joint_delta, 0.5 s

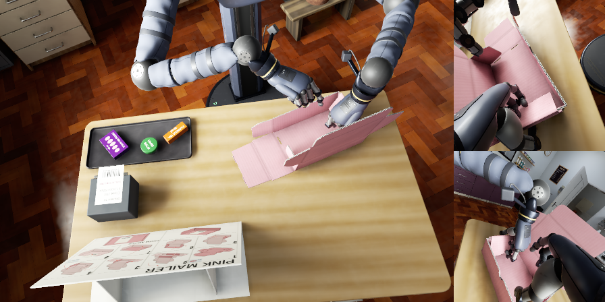R joints 53 34 -58 118 45 -60 29, 511 4 135, 18 25 -95, 68 67 30, 49, tips 15 4 123, 15 94 125, 6 43 74, -10 40 66, -22 39 60. L joints 60 28 -60 82 70 -87 -34, 554 131 27, -7 36 -93, -17 91 37, 22, tips 16 -20 108, 18 -69 104, 7 -45 64, -10 -43 57, -21 -42 52. Torso joints 706. Camera 1003 -280 943, -45 4 -89, 28 95 -10

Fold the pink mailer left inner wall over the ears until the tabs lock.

R395414497532235455683480t500513485i500484484m500500500r500500500l500500500 L502500500501500496503481t501492497i500505501m500500500r500499499l500500499
